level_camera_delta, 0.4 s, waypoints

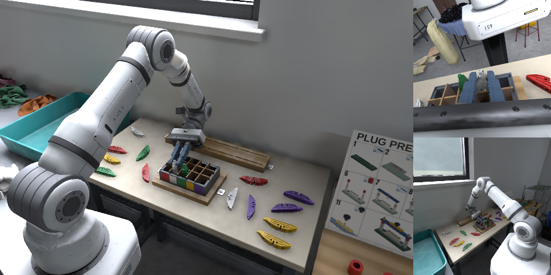R -99 603 737, -33 34 -88, -88 21 42, 17. Base. Camera 688, 0 57 82, 100 0 0

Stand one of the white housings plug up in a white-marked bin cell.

R500500500500500500515 B500500500
